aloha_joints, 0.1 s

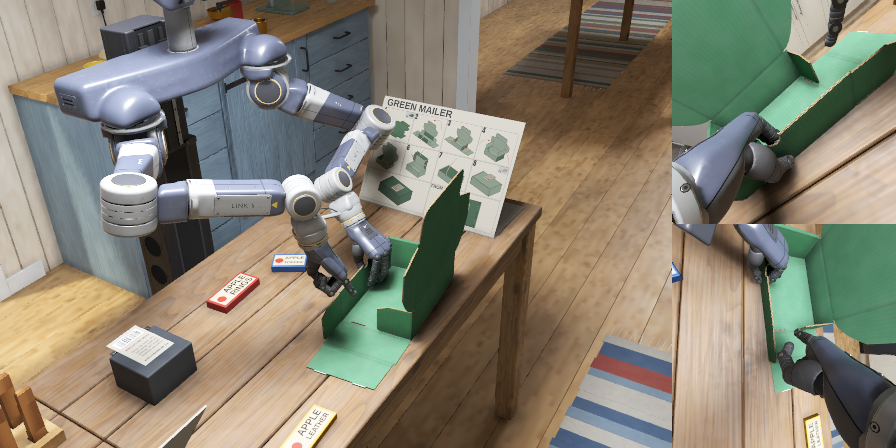R joints 40 94 -101 91 94 -69 -4, 464 -165 125, -26 -37 -89, 52 72 -45, 0, tips 38 83 86, 26 141 100, 5 40 64, -10 38 59, -21 36 56. L joints 40 60 -107 106 20 -70 78, 456 65 23, 0 -6 -100, -100 7 -1, 0, tips 17 -39 123, 21 -51 126, 5 -50 124, -12 -47 121, -28 -49 109. Torso joints 535. Base. Camera 1187 -1051 959, -51 70 -50, 82 56 -6
[0.690, 1.039, -1.867, 1.855, 0.348, -1.226, 1.365, 0.00, 0.017, -0.039, 0.123, 0.021, -0.051, 0.126, 0.005, -0.050, 0.124, -0.012, -0.047, 0.121, -0.028, -0.049, 0.109, 0.702, 1.637, -1.754, 1.595, 1.635, -1.210, -0.066, 0.00, 0.038, 0.083, 0.086, 0.026, 0.141, 0.100, 0.005, 0.040, 0.064, -0.010, 0.038, 0.059, -0.021, 0.036, 0.056, 0.535, 0.000, 0.000, 0.000]

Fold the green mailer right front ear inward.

[0.687, 1.035, -1.871, 1.848, 0.350, -1.224, 1.364, 0.00, 0.020, -0.072, 0.105, 0.019, -0.029, 0.114, 0.005, -0.042, 0.120, -0.011, -0.041, 0.119, -0.028, -0.049, 0.109, 0.854, 1.638, -1.752, 1.742, 1.629, -1.219, -0.149, 0.00, 0.039, 0.083, 0.086, 0.027, 0.146, 0.094, 0.005, 0.039, 0.065, -0.010, 0.037, 0.059, -0.020, 0.037, 0.054, 0.534, 0.000, 0.000, 0.000]
